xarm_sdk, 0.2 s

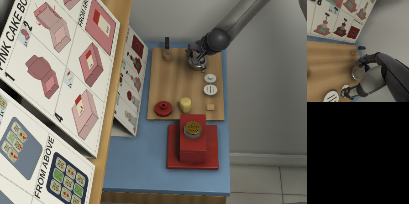R 447 -333 142, 0 0 -100, 44 -90 0, 65, tips 12 1 104, 20 78 106, 6 79 105, -8 34 55. Base. Camera 615 860 1352, -1 -65 -76, -100 7 -4
arm.set_servo_cartesian([447.0, -333.4, 141.6, -179.8, 0.0, 25.8])
arm.set_gripper_position(689)
arm.move_thumb(12.1, 0.5, 104.4)
arm.move_index(19.6, 78.1, 105.7)
arm.move_middle(5.6, 78.7, 105.3)
arm.move_ring(-8.0, 33.7, 55.1)
base.move(0.0, 0.0, 0.0)

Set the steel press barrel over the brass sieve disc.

arm.set_servo_cartesian([435.4, -401.4, 132.7, -179.8, 0.0, 15.1])
arm.set_gripper_position(687)
arm.move_thumb(12.1, 0.9, 104.4)
arm.move_index(19.6, 77.8, 105.7)
arm.move_middle(5.6, 78.1, 105.3)
arm.move_ring(-8.0, 33.7, 55.2)
base.move(-0.1, -0.1, 0.0)
